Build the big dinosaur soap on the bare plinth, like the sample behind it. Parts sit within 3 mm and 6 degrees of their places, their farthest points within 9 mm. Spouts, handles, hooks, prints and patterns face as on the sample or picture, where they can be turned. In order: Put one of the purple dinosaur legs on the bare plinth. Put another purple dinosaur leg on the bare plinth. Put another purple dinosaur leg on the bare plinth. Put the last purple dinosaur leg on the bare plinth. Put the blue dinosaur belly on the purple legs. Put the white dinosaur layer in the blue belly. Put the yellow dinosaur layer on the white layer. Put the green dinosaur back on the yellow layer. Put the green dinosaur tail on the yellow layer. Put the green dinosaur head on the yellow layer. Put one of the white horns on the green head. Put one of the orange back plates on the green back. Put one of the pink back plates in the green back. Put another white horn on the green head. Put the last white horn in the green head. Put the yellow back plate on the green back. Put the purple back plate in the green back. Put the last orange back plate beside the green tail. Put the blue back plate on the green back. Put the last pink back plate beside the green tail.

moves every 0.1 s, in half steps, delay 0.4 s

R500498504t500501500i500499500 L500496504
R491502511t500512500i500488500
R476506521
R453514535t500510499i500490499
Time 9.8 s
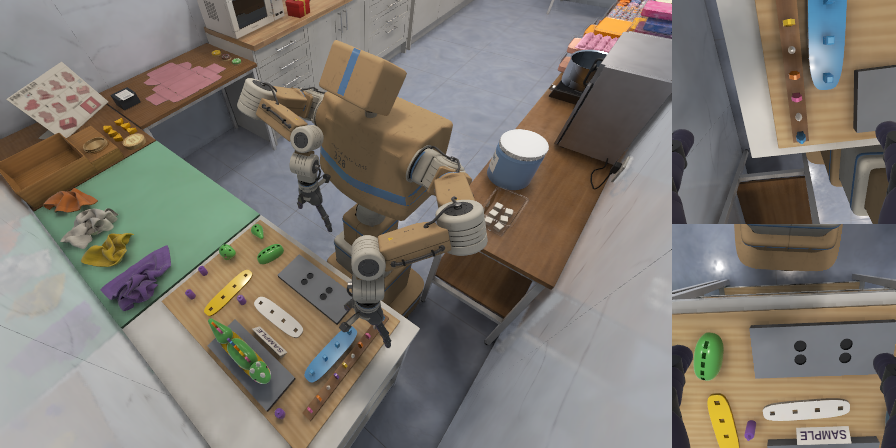C552 R469710422500600500570500429126t500426646i500574647e436624464 L508718331500600500430500571126t500575646i500426647e557634351

R432520550t500507499i500490499
R416526563t500506500i500489500
R406530571t500506500i500488500
R400534574t500506500i500488500e426520573 L501498503
R398534575500502500500t500507500i500488500e434520581
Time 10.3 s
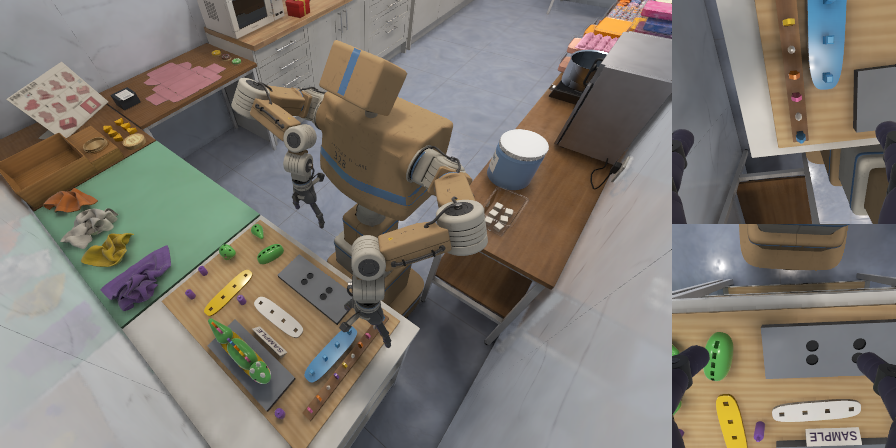C552 R460714429500600500570500429102t500440646i500559647e427626469 L508718331500600500430500571126t500575646i500426647e557634351

R400534574t500508500i500488500
R400534575t500508500i500488500
R400532574t500508500i500488500
R399532571501502503500t500508500i500490500
R399532571t500509500i500495500e475530583
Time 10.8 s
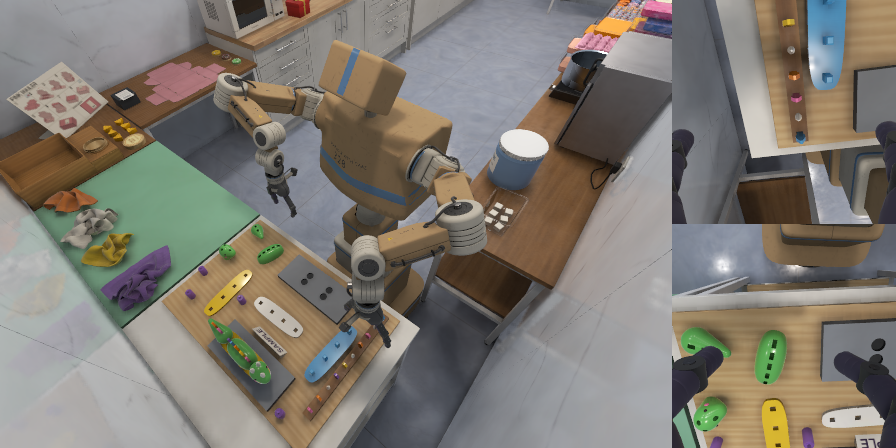C552 R437722445501600499570499428076t500449646i500543647e411630485 L508718331500600500430500571126t500575646i500426647e557634351

R401532572t500512500i500496500e482528579
R401532572t500512500i500498500e487532573
R401532572t500506499i500487497e491532568
R401532572t500504500i500499500e496530557
R399532571
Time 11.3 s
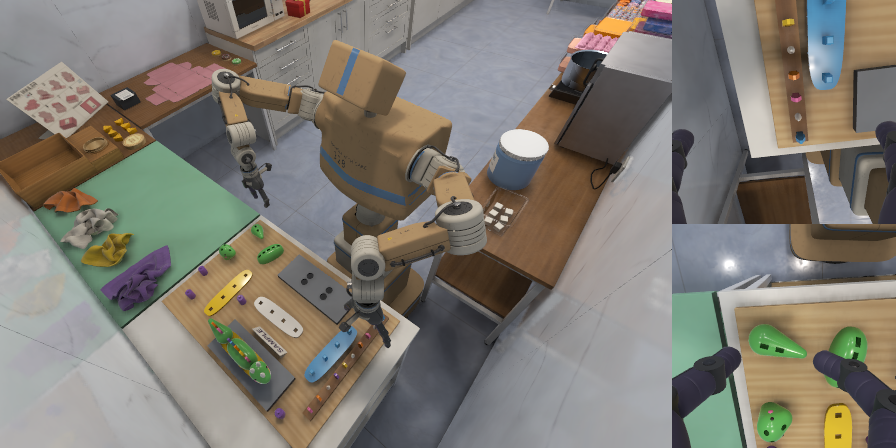C552 R410731463501600500569499428049t500463646i500529647e399639510 L508718331500600500430500571126t500575646i500426647e557634351

R400532569501502503500e497536538
R400532569e496538524
R400530569e495540511
R403528566i500501500
R416524556
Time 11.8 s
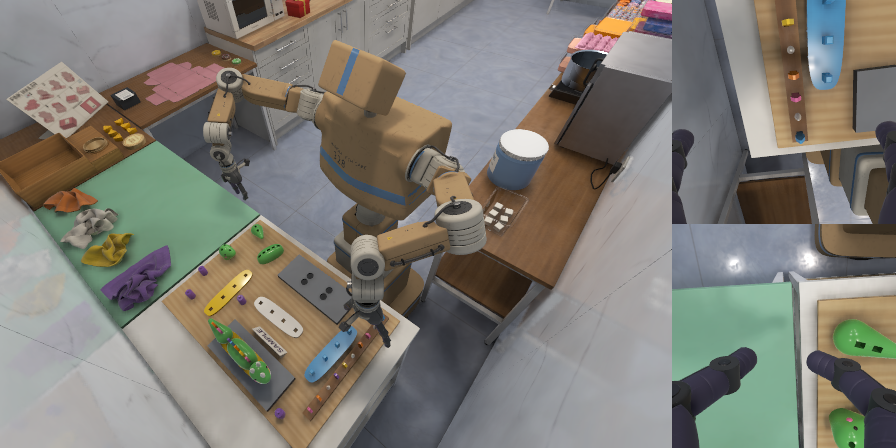C552 R384741482501600500569499428036t500473646i500525646e398647528 L508718331500600500430500571126t500575646i500426647e557634351

R432518543
R451512530
R472506516e494520482
R487500505
R498498504
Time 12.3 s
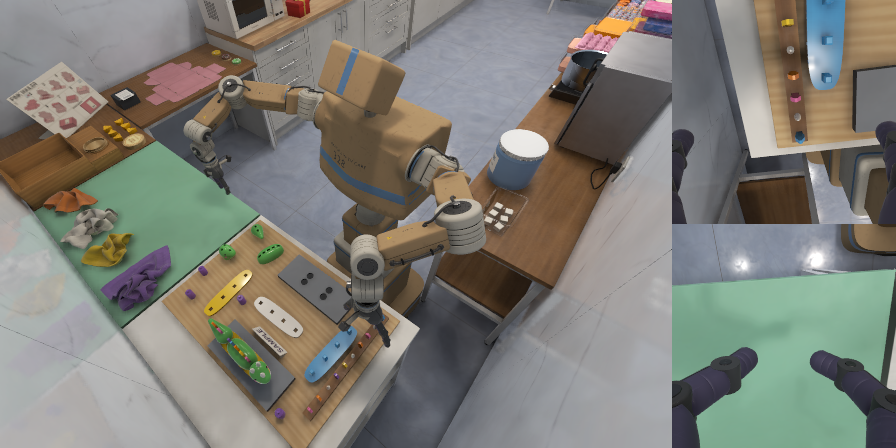C552 R359749500501600500568499427037t500473646i500527647e397656532 L507718331500600500430500571126t500575646i500426647e557634351

hold
R503496499
hold
hold
hold
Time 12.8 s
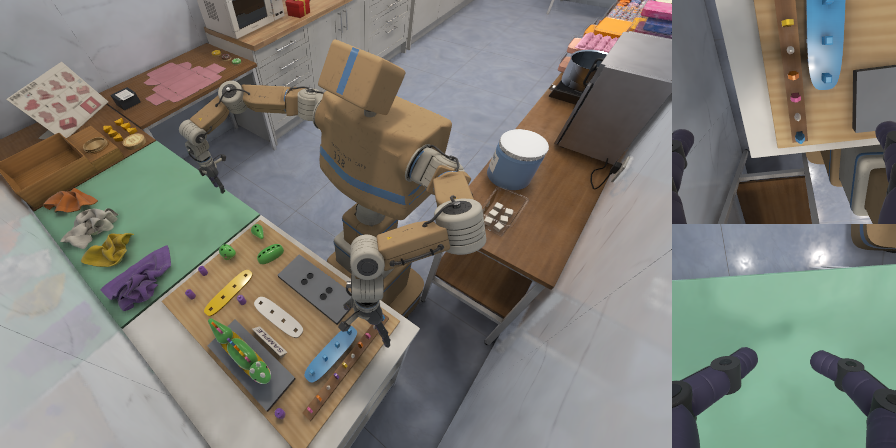C552 R353751503500600500569500427037t500473646i500527647e396659529 L508718331500600500430500571126t500575646i500426647e557634351

R504496500
R506494500
R506492500
hold
R504496500
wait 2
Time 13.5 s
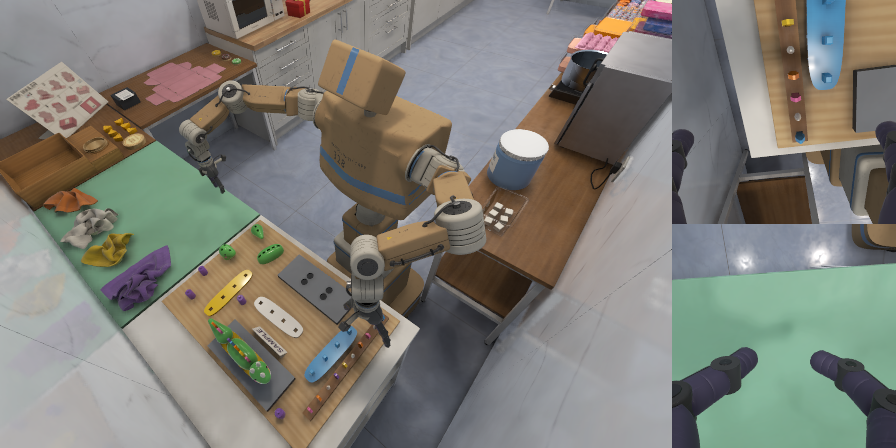C552 R353751503500600500569500427037t500473646i500527647e396659529 L508718331500600500430500571126t500575646i500426647e557634351

B499499503
B498498511
B495496521
B493495530
B491493538
B490491547
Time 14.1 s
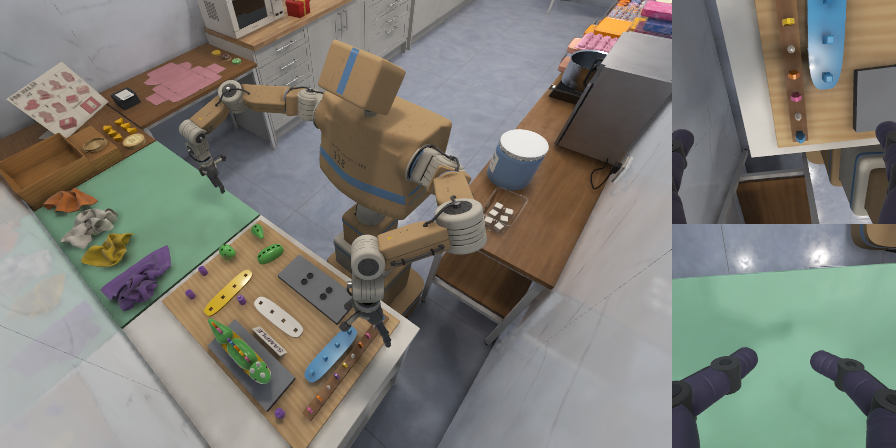C552 R353751502500600500569500428037t500473646i500527647e396659529 L508718331500600500429500571126t500575646i500426647e557634351

B488489555
B486488563
B485487568
B484485575
B483484577
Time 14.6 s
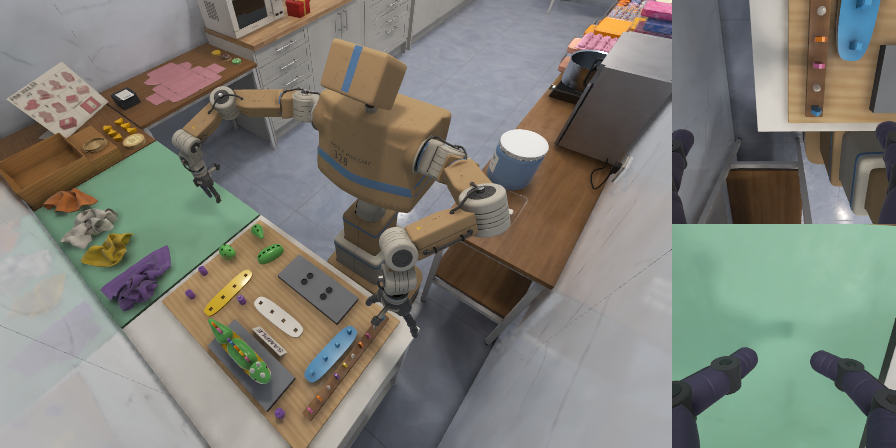C552 R351750485500600500578500438037t500473646i500527647e390659519 L528718337500600500420500560126t500575646i500426647e571634361

B482484582
B482484584
B481483586
B481483583
B482484582
